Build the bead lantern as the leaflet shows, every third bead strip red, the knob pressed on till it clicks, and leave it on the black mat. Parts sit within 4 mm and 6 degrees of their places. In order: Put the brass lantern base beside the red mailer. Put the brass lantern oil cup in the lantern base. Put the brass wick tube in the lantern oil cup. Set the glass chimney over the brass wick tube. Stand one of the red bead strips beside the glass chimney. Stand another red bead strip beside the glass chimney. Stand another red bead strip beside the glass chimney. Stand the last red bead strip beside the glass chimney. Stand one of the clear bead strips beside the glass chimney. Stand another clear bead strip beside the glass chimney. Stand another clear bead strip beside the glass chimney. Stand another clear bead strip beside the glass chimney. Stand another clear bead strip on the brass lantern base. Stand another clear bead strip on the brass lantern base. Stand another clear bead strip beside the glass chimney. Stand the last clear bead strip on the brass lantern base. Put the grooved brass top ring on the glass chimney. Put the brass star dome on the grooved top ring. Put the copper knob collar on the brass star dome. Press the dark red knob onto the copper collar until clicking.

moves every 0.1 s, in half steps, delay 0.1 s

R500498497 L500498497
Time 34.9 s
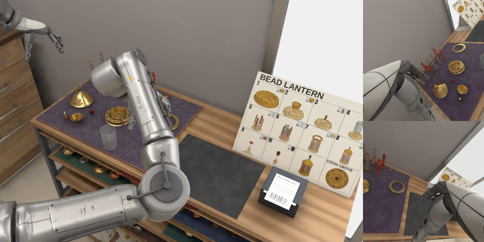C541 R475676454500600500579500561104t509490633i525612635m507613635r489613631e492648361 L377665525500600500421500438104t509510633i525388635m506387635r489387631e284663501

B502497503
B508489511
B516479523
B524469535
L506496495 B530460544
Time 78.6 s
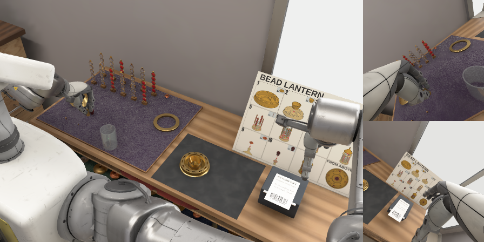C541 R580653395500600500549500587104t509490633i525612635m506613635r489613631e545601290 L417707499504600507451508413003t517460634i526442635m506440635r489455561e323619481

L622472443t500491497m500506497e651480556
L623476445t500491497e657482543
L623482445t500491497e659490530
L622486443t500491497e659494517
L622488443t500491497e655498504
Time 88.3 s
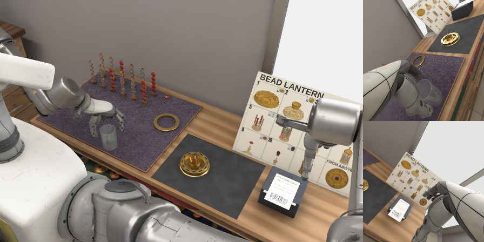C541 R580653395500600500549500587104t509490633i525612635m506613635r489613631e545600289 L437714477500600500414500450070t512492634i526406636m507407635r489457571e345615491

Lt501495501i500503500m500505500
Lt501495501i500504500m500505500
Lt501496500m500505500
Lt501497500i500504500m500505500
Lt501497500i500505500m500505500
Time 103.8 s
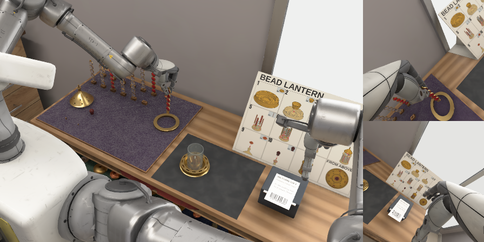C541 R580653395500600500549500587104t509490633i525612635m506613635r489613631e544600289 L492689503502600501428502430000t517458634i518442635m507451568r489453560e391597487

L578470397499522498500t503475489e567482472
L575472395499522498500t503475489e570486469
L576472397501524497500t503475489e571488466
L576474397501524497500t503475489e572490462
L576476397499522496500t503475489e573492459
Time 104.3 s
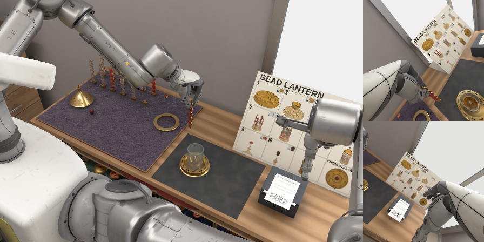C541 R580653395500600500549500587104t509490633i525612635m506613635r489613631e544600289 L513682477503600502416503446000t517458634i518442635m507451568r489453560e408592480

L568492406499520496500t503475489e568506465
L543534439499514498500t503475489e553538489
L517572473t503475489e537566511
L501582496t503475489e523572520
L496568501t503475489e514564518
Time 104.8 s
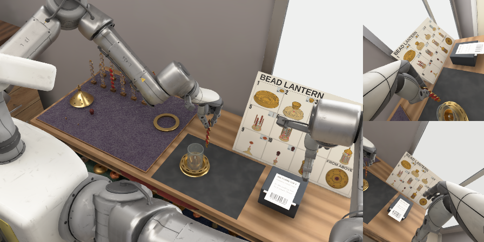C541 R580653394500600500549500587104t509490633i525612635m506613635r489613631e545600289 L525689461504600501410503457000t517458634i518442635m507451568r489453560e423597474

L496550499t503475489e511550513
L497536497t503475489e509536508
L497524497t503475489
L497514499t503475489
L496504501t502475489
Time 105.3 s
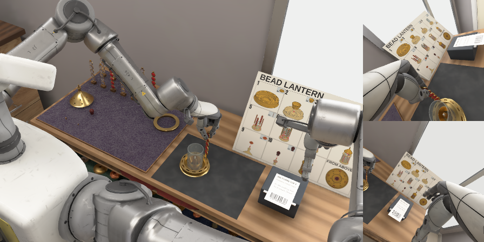C541 R580653394500600500549500587104t509490633i525612635m506613635r489613631e544601289 L525700460504600500410504456000t517458634i518442635m507451568r489453560e425608477

Lt502475489
Lt502475489
L497498499t502475489
Lt502475489
Lt502475489
Lt502475489
Lt502475489
Lt502475489
Lt502475489
Lt502475489
L498500501t502475489
L499502503t502475489
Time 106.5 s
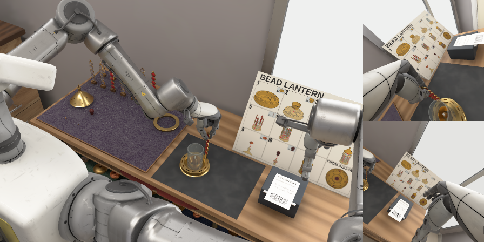C541 R580653395500600500549500587104t509490633i525612635m506613635r489613631e544601289 L525701461504600500410504456000t517458634i518442635m507451568r489453560e425609477

L498504501t502475489
L497504499t502475489
L497506499t502475489
L497506499t502475489
L496504499t502475489
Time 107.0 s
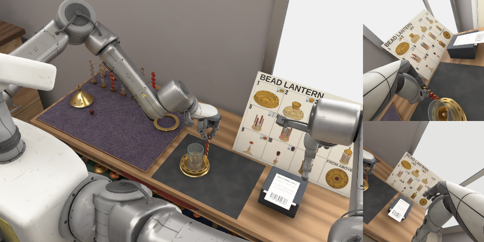C541 R580653395500600500549500587104t509490633i525612635m506613635r489613631e544601289 L525703461504600500410504456000t517458634i518442635m507451568r489453560e426610478

Lt502475489
Lt502475489
L497498499t502475489
L497500499t502475489
L497506499t502475489
L497512499t502475489
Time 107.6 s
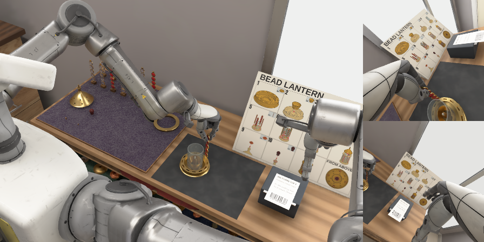C541 R580653395500600500549500587104t509490633i525612635m506613635r489613631e544601289 L525703461504600500410504456000t517458634i518442635m507451568r489453560e426611478

L497512499t502475489
L497508499t502475489
Lt502475489
Lt502475489
Lt502475489
Lt502475489
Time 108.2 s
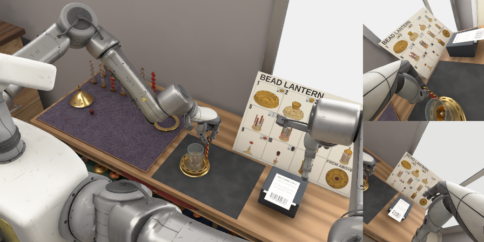C541 R580653395500600500549500587104t509490633i525612635m506613635r489613631e544601289 L525706461504600501410504456000t517458634i518442635m507451568r489453560e426613478

Lt501483494i503516494
Lt500496499i501504499
Lt500501500i500499500
hold
Lt500501499
Li500499500
Lt499503500i499497500
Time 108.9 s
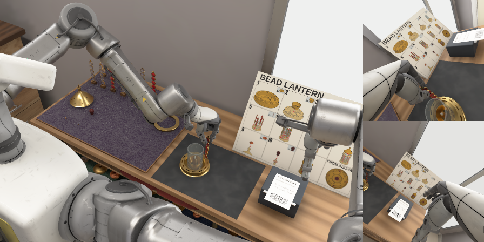C541 R580653395500600500549500587104t509490633i525612635m506613635r489613631e544601289 L525706461504600500410504456000t517460634i518440636m507451568r489453560e426613478

Lt499507500i499491499m500501505r500502504
Lt499508500r500503507
Lt499505500m500501508r500503507
Li500498500m500500505r500501506
Li500500501m500499504r500500504
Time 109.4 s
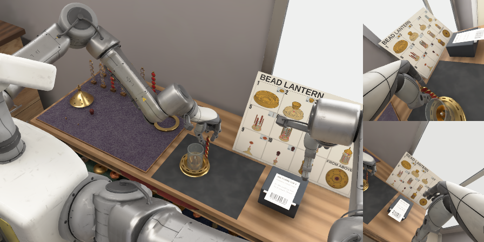C541 R580653395500600500549500587104t509490633i525612635m506613635r489613631e544601289 L525706461504600500410504456010t516468634i517431635m507453574r489456567e426614478

L498492501m500500502r500500503
L497472499m499500502
L493448504m499500502e493456492
L484430522502496499500m500500502e480438492
L471430547500492500500m500500502e466440499
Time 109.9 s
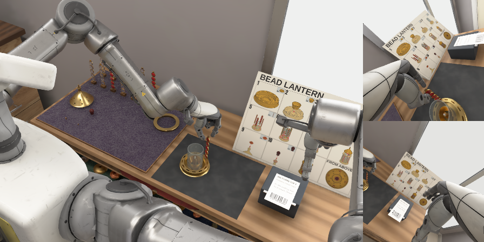C541 R580653395500600500549500587104t509490633i525612635m506613635r489613631e544600289 L525699462504600501410504456010t516468634i517431636m506453578r489457571e425609478

L452456579501486502500e450462514
L438482605499480503500e441482526
L431496617499478503500e440494528
L431496617499478503500e441496526
L433496615501478502500e446498522
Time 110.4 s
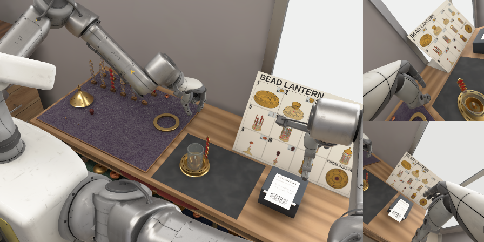C541 R580653395500600500549500587104t509490633i525612635m506613635r489613631e545600289 L511692485503600500418503443010t516468634i517431636m507453580r489457571e411600482

L433496615501478502500e449500519
L431498615501478502500e453500516
L431496616501480502500e458500512
L431496617501478502500e463502510
L433496615501478502500e470506510
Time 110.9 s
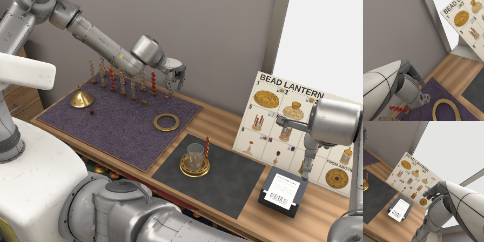C541 R580653395500600500549500587104t509490633i525612635m506613635r489613631e544600289 L495691515502600501430502429010t516468634i517431636m507453580r489457571e397600487

L433496615501478502500e475506508
L431496615501478502500e484508508
L433496615501478502500e488514508
L436504607501480502500e492522509
L449528582500484500500
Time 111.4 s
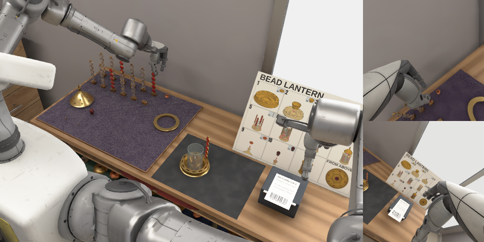C541 R580653395500600500549500587104t509490633i525612635m506613635r489613631e544600289 L478691545500600500445500417010t516468634i517431636m507453580r489457571e390601489

L467548553500490500500e498558520
L483554525e501562521
L494550506e502550514
L497538497
L499522496
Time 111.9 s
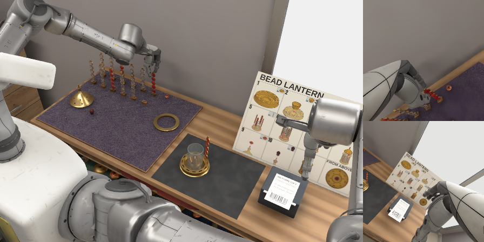C541 R580653395500600500549500587104t509490633i525612635m506613635r489613631e544600289 L472702555500600499450499414010t516468634i517431636m507453580r489457571e388612493

hold
L497502499
hold
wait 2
Lt500499501i500504500
Lt500496501i500506500
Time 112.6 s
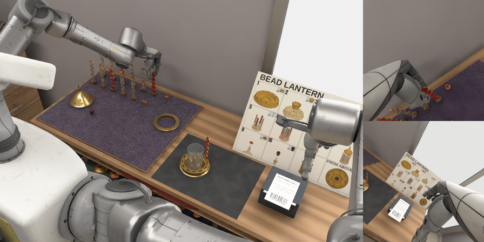C541 R580653395500600500549500587104t509490633i525612635m506613635r489613631e544600289 L472705555500600499450500414010t516468634i517431636m507453580r489457571e388614494

Li500506500
Lt501494500i501507500
Lt501493500i501506500
Lt501494500i501507500
Lt501494499
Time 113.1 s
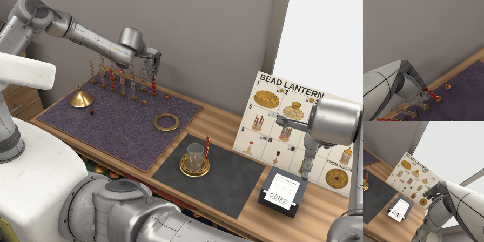C541 R580653395500600500549500587104t509490633i525612635m506613635r489613631e544600289 L472705555500600500450500414000t516462635i518440636m507453580r489457571e388614494

Lt501492497i501509497
Lt502483493i503518492m500500497r500500497
Lt503475489i505526487
L497494499t503474489m500500497r500500497
L497482499t503474489m500500497r500500497
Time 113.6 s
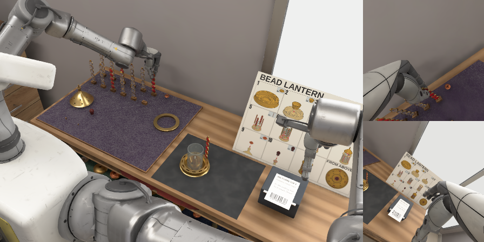C541 R580653395500600500549500587104t509490633i525612635m506613635r489613631e544600289 L472705555500600500450500414000t517459634i518443635m507453578r489456569e388614494

L497470499t503474489m500500497r500500497
L497464497t503474489m500500497r500500497
L497466497t503474489m500500497r500499497
L497480499t503474489m500500497r500499497
Lt503474489m500500497r500499497
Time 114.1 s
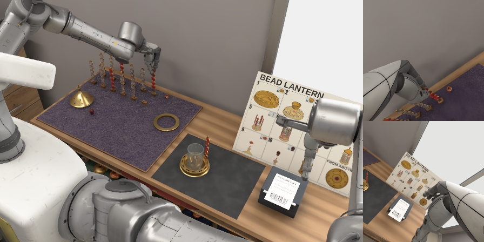C541 R580653395500600500549500587104t509490633i525612635m506613635r489613631e544600289 L472698555500600500450500414000t517459634i518443635m507452573r489456564e387611493

Lt503474489m500500497
L497498499t503474489m500500497r500499498
L499496492500498500500t503474489m500499497
L506492475500492500500t503474489r500498499
L516486453502484499500t503474489
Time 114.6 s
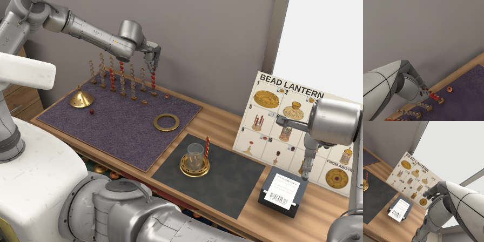C541 R580653395500600500549500587104t509490633i525612635m506613635r489613631e544600289 L472698554500600499450499413000t517459634i518443635m507452568r489455561e387610493

L529482423502476499500t503474489e525474487
L539478401500468500500t503474489e544466481
L545474386500464500500t503474489e557462475
L546474384501462502500t502474489e568464469
L545474382501462502500t502474489e577468464
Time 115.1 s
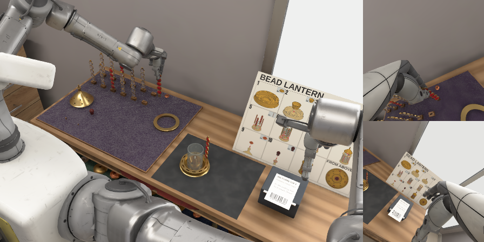C541 R580653395500600500549500587104t509490633i525612635m506613635r489613631e544600289 L481693535501600501471501404000t517459634i518443635m507451568r489453560e394603489

L547474381499462503500t502474489e584472460
L547474381499462503500t502474489e589472452
L547472381501462502500t502474489e594476446
L547472381501462502500t502474489e594480440
L547472381501462502500t502474489e593486436
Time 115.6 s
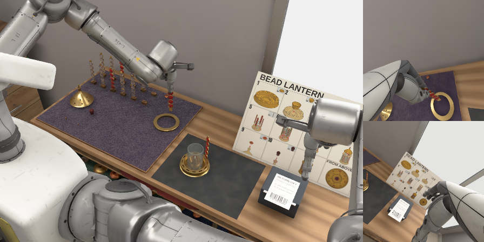C541 R580653395500600500549500587104t509490633i525612635m506613635r489613631e544600289 L493687505501600502504502400000t517459634i518443635m507451568r489453560e413594479

L547474381499462503500t502474489e593492429
L547476381499462503500t502474489e591500426
L548480383499462503500t502474489e590508422
L541500396501466502500t502474489e582520429
L525540429500478500500t502474489e565538453
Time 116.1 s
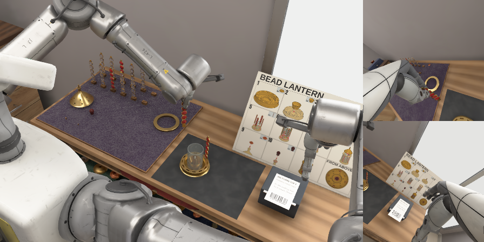C541 R580653395500600500549500587104t509490633i525612635m506613635r489613631e544600289 L506681476499600502537502407000t517459634i518443635m507451568r489453560e435592461

L512572465498488501500t502474489e546554481
L501576489t502474489e530552496
L497562497t502474489
L496546499t502474489
L497532497t502474489
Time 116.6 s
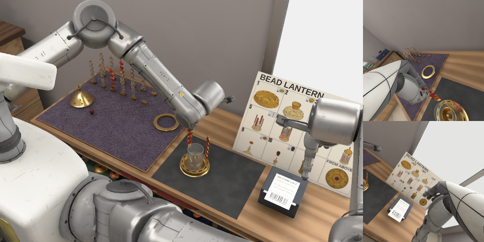C541 R580653395500600500549500587104t509490633i525612635m506613635r489613631e545600289 L509695466498600502547502412000t517459634i518443635m507451568r489453560e445602456

L497520499t502474489
L497512499t502474489
Lt502474489
Lt502474489
Lt502474489
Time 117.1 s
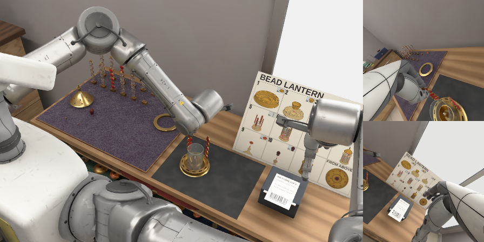C541 R580653395500600500549500587104t509490633i525612635m506613635r489613631e544600289 L510701466498600502547502412000t517459634i518443635m507451568r489453560e447605456

Lt502474489
Lt502474489
Lt502474489
Lt502474489
Lt502474489
Lt502474489
Lt502474489
Lt502474489
L498500501t502474489
L498504501t502474489
L498506501t502474489
L498506501t502474489
L497506499t502474489
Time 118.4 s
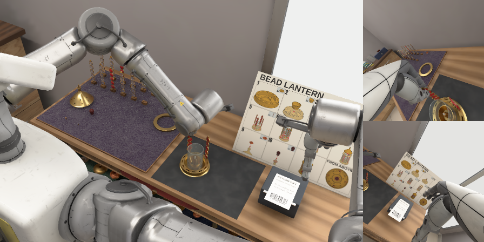C541 R580653395500600500549500587104t509490633i525612635m506613635r489613631e545600289 L510702466499600502547502412000t517459634i518443635m507451568r489453560e447606456

L497508499t502474489
Lt502474489
Lt502474489
Lt502474489
Lt502474489
L496500499t502474489
L497506499t502474489
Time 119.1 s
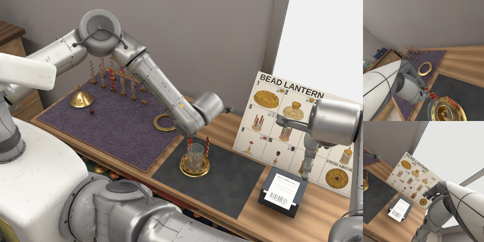C541 R580653395500600500549500587104t509490633i525612635m506613635r489613631e545600289 L510703466499600502547502412000t517459634i518443635m507451568r489453560e447607456

L497512499t502474489
L497512499t502474489
L496506499t502474489
L496502499t502474489
Lt502474489
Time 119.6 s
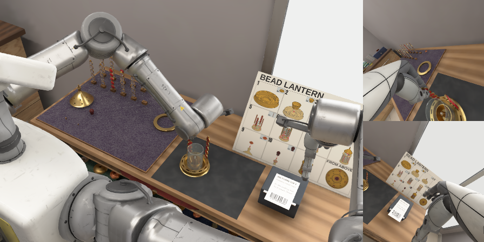C541 R580653395500600500549500587104t509490633i525612635m506613635r489613631e545600289 L510706466499600502547502412000t517459634i518443635m507451568r489453560e448609456

Lt502474489
Lt502474489
Lt501483494i503517493
Lt500496499i501504499
Lt500501500i500499500
hold
Lt500501500i500500499
Li500499500
Lt499503500i499496500
L497498499t499507499i499491499m500501505r500502504
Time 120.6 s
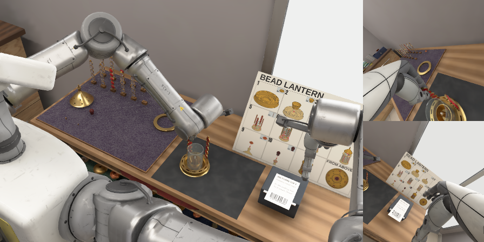C541 R580653395500600500549500587104t509490633i525612635m506613635r489613631e545600289 L510706466499600502547502412000t517462635i518441636m507451568r489453560e448609456

Lt499508499i499490499m500501504r500503507
Lt499504500i499493500m500501508r500503507
Lm500500505r500501506
Lm500499504r500500504
L497490499t500499500i500501500m500500502r500500503
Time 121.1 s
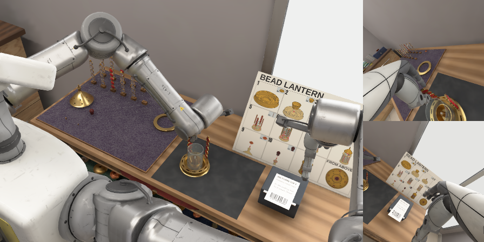C541 R580653395500600500549500587104t509490633i525612635m506613635r489613631e545600289 L510706466499600502547502412011t515468634i516430635m507453576r489456569e448609456

L497470499m500500502
L493448504500502500500m500500502
L478430522500506500500m500500502
L457432543500514500500m500500502e448440528
L433456572499522498500
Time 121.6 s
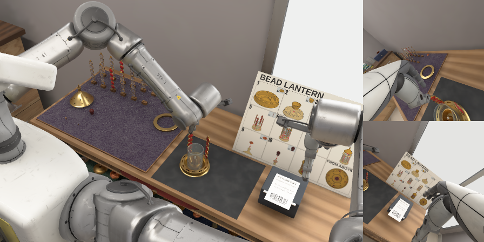C541 R580653394500600500549500587104t509490633i525612635m506613635r489613631e544600289 L507695469499600502544502410010t516468634i517431635m507453578r489456571e444603458

L415482593500528500500m500500502
L405496603498530501500
L405500603498532501500e392482567
L405500603500532500500e387486560
L407496600500532500500e383492555
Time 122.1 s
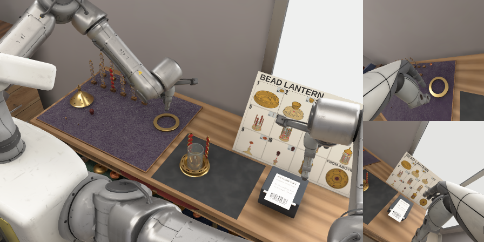C541 R580653395500600500549500587104t509490633i525612635m506613635r489613631e545600289 L486692493499600501519501402010t516468634i517431635m507453581r489456571e420593474

L407496600499530498500e378500551
L405498603499530498500e377506543
L405500603499532498500e377512534
L407498602500532500500e373524531
L407496602500530500500e372538527
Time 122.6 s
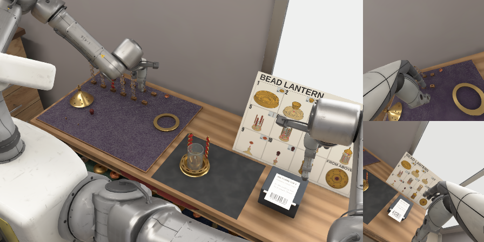C541 R580653395500600500549500587104t509490633i525612635m506613635r489613631e544600289 L463692519500600501491501400010t516468634i517431635m507453581r489456571e388592486

L406498605499530498500e380538519
L405498603499532498500e389538509
L405496603499532498500e402538503
L406494605499530498500e422530498
L414500598499528498500e443530500
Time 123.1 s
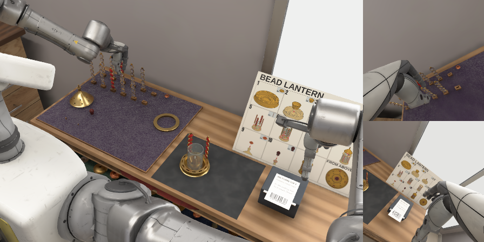C541 R580653395500600500549500587104t509490633i525612635m506613635r489613631e544600289 L440691546500600500464499407010t516468634i517431635m507453581r489456571e358601489

L431520578502524499500e464540506
L450542554502516499500
L475552527
L492550507
L499538498
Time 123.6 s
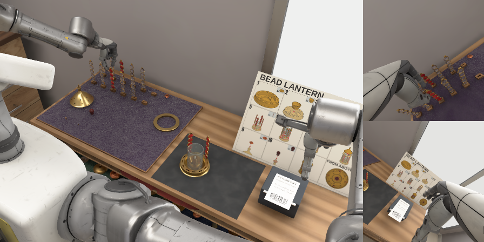C541 R580653395500600500549500587104t509490633i525612635m506613635r489613631e544601289 L427700561500600499450499413010t516468634i517431635m507453581r489456571e349609490

L499524498
hold
hold
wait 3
Lt501497500i500501500
Lt501495500i500504500
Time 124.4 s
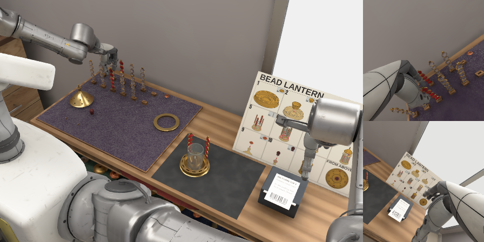C541 R580653395500600500549500587104t509490633i525612635m506613635r489613631e544601289 L427704561500600500450500413010t516468634i517431635m507453581r489456571e349613491

Lt501495500
Lt501495500i501504500
Lt501496500i501504500
Lt501496500i501504500
Lt501496500i500504500
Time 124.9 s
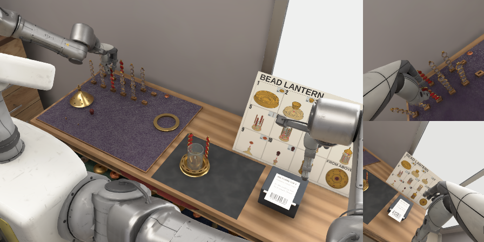C541 R580653395500600500549500587104t509490633i525612635m506613635r489613631e544601289 L427704561500600500450500413000t517460634i518437635m507453581r489456571e350613491

Lt501496500i500504500
Lt500499500i500502500
Lt501490496i502510496m500500498r500500499
Lt502481492i503519492m500500496r500500497
Lt502475489i504523489
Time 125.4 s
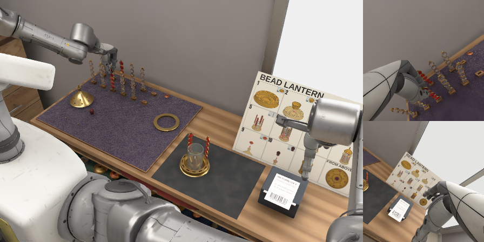C541 R580653395500600500549500587104t509490633i525612635m506613635r489613631e544601289 L427704561500600500450500413000t517458634i518440635m507453580r489456570e350613491

L497496499t502476489m500500497r500500497
L497484499t502476490i504523489m500500497r500500497
L497470499t502477490i504523489m500500497r500500497
L499462496t502477490m500500497r500500497
L499466498500502500500t502477490m500500497r500499497
